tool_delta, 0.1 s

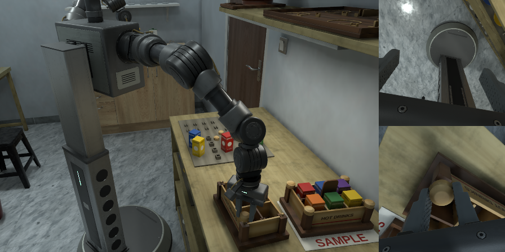R 156 639 641, 0 100 0, -86 0 51, 30. L -350 356 1571, 0 100 0, 76 0 -65, 110. Base. Camera 770, -1 46 89, 100 2 0

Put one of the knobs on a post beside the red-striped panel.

R500499503500500500470 L500500500 B500500500
